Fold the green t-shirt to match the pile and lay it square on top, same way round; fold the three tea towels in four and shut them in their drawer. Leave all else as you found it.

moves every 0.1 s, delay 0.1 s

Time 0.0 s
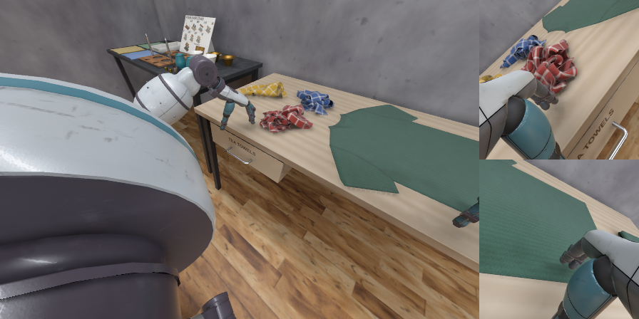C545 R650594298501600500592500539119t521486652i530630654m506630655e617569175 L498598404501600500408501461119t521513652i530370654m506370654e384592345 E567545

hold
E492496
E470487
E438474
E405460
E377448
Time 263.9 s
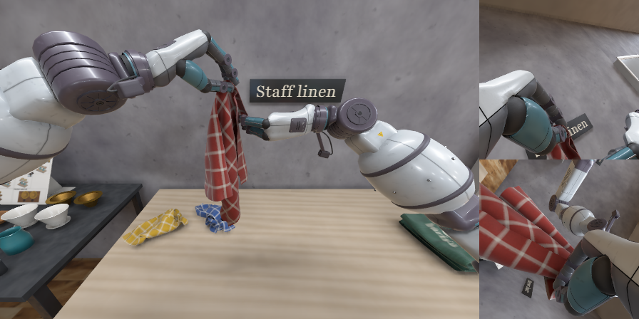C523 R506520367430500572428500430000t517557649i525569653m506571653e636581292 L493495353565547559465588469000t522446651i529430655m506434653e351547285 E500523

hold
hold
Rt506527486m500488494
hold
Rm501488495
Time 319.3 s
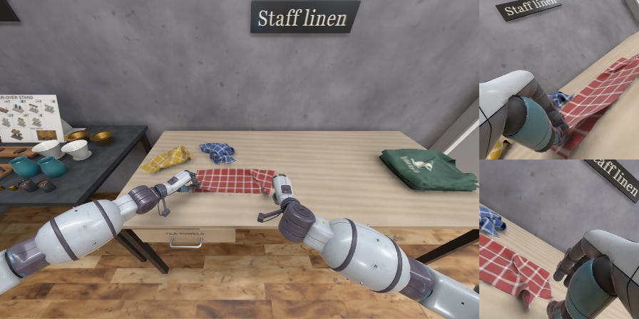C540 R538640364507585552514448584035t521531653i530586655m506586655e630622258 L444654385534581548453559434000t518448653i530438655m503438654e348600252 E500540

R486507506499517499500e455529518
R487507506499516499500e456525516
R488509505499516499500e458523515
R490509504499516499500e460519513
R493510503499515500500e464516510
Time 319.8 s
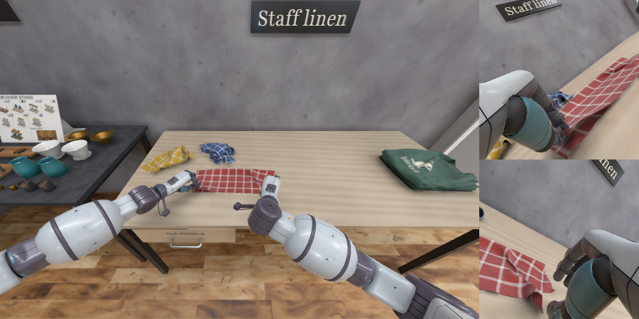C540 R532644367522586545538450577035t521531653i530586655m506586655e608634266 L444654385534581548453559434000t518448653i530438655m503438654e348600252 E500540

R496509504500513500500e471511508
R500512506500508499500
R504513510
R506514512
R506513512
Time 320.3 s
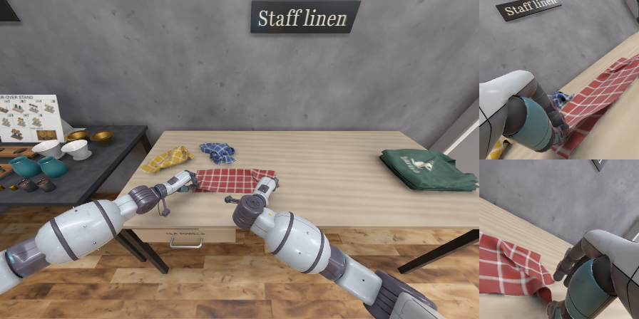C540 R532650370529587541550450571035t521531653i530586655m506586655e601638268 L444654385534581548453559434000t518448653i530438655m503438654e348600252 E500540

R505511510
R504507507
R502503504
hold
R500501500t501499501
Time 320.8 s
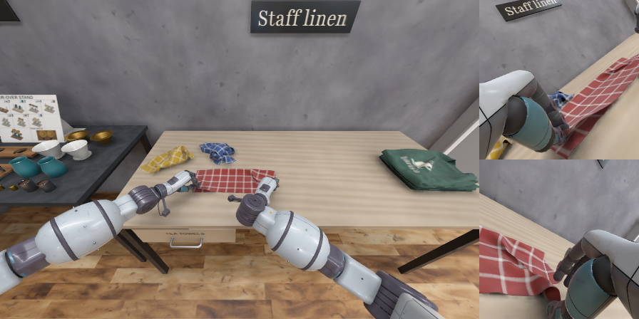C540 R534654374529587541550450571035t521531653i530586655m506586655e601638268 L444654385534581548453559434000t518448653i530438655m503438654e348600252 E500540

hold
Rt501501501i500498500m500498500
Rt500504500i500495500m500495500
Rt501509498i500494499m500496499
R500501500t502522494i499486496m500492497
Rt502525492i499484495m500492497
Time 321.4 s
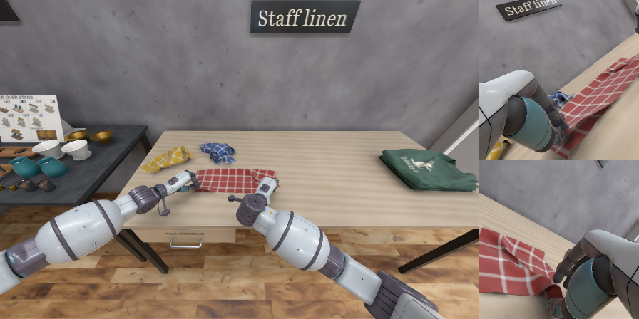C540 R534654374529587541549450571016t522542651i530577653m506580653e601638268 L444654385534581548453559434000t518448653i530438655m503438654e348600252 E500540

Rt503527490i500482494m500490497
R499501499t498485505i501509503m500502502
R499502499m500502503
R499502499t500492503i500503501m500502502
Rt502517494i499488497m500494498
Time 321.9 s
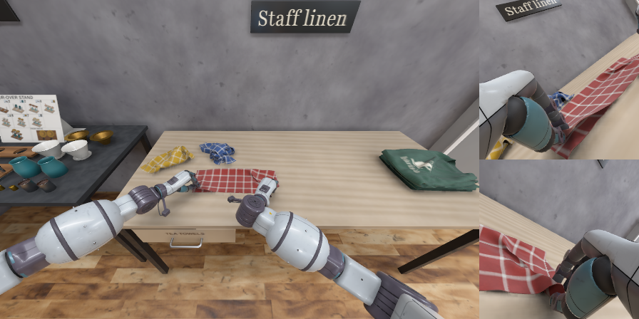C540 R534655373529587541549450571016t521541653i530578654m506576654e601638267 L444654385534581548453559434000t518448653i530438655m503438654e348600252 E500540

R500502499t500501501i500501501m500499501
Rt499498502i500502502m500498501
Ri500501502m500497501
Rt500501501i500496500m500495500
Rt500504501i500494500m500495500
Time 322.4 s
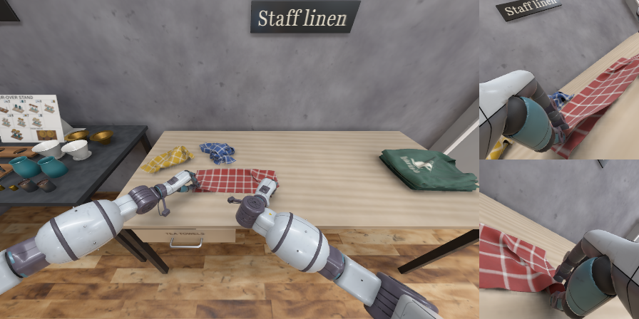C540 R534655373529587541549450571006t521545653i530573655m506571654e601638267 L444654385534581548453559434000t518448653i530438655m503438654e348600252 E500540

Rt500504500i500495500m500495500
Rt500505500i500495500m500495500
Rt500505500i500494500m500495500
Rt500505500i500494500m500495500
Rt500507499i500492498m500495499
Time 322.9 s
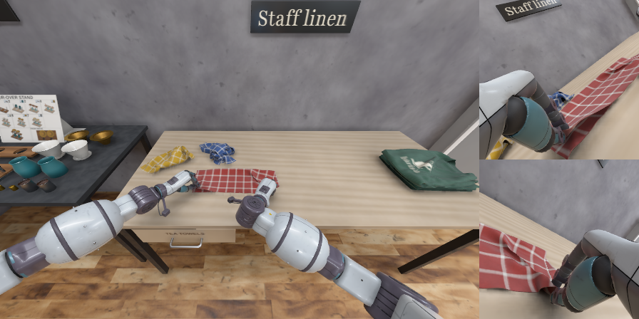C540 R534655373529587541549450571000t521549655i530568656m506564655e601638267 L444654385534581548453559434000t518448653i530438655m503438654e348600252 E500540

Rt501514495i499490496m500495497
Rt503529489i499481492m501490495
Rt505541480i498472487m502486493
Rt505543479i498470486m502486493
Rt504542479i497471486m500487492
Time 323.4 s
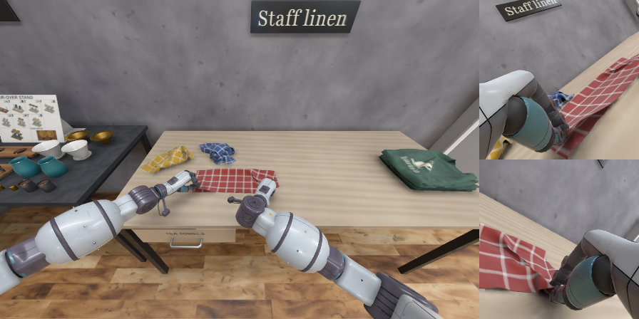C540 R534655373529587541549450571000t523551654i531566655m509562655e601638267 L444654385534581548453559434000t518448653i530438655m503438654e348600252 E500540

hold
hold
hold
Rm503490494
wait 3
R502496502500498500500 L500498501
R503491504501497500500e510493504 L500495502
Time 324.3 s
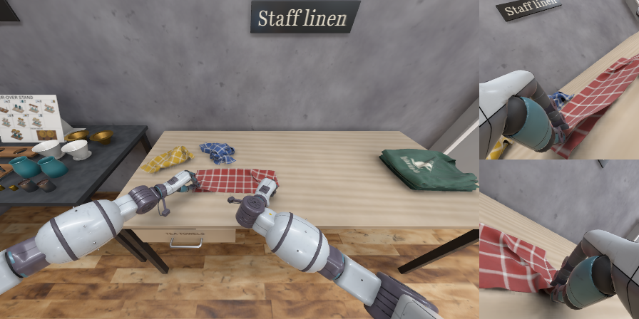C540 R534655373528587541549450572000t522552654i530566656m504559653e602638267 L444654385534581548453559434000t518448653i530438655m503438654e348600252 E500540

R505486507501495500500 L500492502
R507483509502494499500 L500490503501500499500
R508481510502493499500 L500488505
R508481511502492499500 L500488506
R507481514502492500500 L500487507
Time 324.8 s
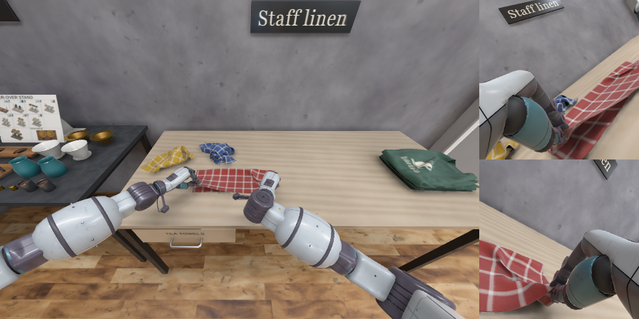C540 R537646378525585547539447575000t522552654i530566656m504559653e610632269 L444648387535580549454560434000t518448653i530438655m503438654e347597254 E500540

R508483515502492500500 L500488507501499500500
R507483516502492500500e517484506 L500487508
R506484517501492500500e516484507 L501487509500500500500
R505484519501492500500e513485507 L500484512
R505485520501493501500e512486506 L500487512
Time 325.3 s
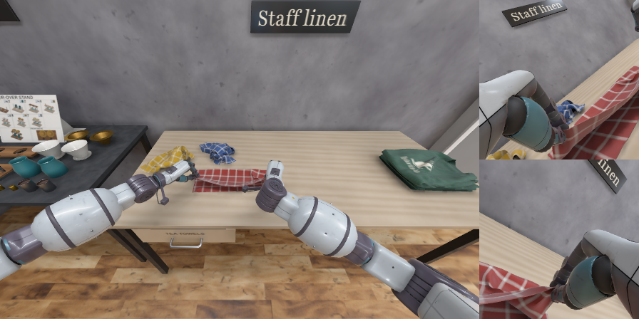C540 R540637388519583552528445579000t521552654i530565655m504559653e618624272 L444641392534580549454560435000t518448653i530438655m503438654e347594258 E500540

R505486520500493501500 L499487512
R505486521501492500500 L499487512
R505488521501492500500 L500488513
R504490522501493501500 L500490514
R504490523501493501500e508486507 L500491514
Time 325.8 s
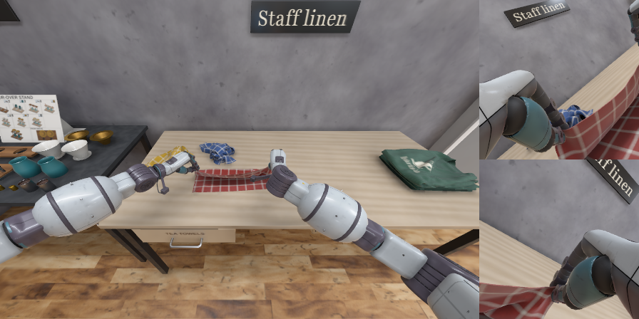C540 R542630399512583555517444581000t521552654i530565655m504560653e622618276 L444635399534580549454560435000t518448653i530438655m503438654e347588264 E500540

R504491523501493500500e508485508 L500492514
R504489523501493501500 L500492515
R503492523500493501500 L500493515
R503492524501493501500 L499492516
R502493524501494500500 L499493516
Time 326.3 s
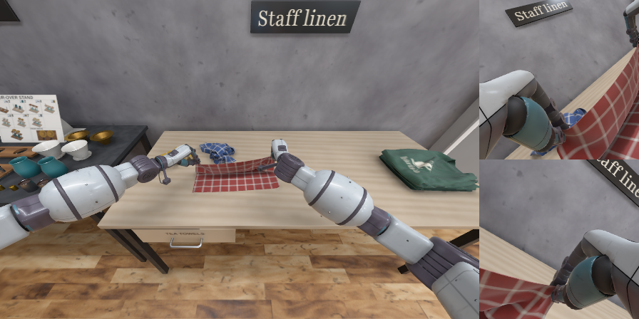C540 R543625412505583556507444582000t521552654i530565655m504560653e625611281 L444631407534580549454560435000t518448653i530438655m503438654e349582272 E500540

R502495524501494500500e502489510 L499495517
R502497525501493501500 L499496518
R503499526501493501500 L500496520
R502500527501494501500 L501497521
R502501528501494500500 L500498524
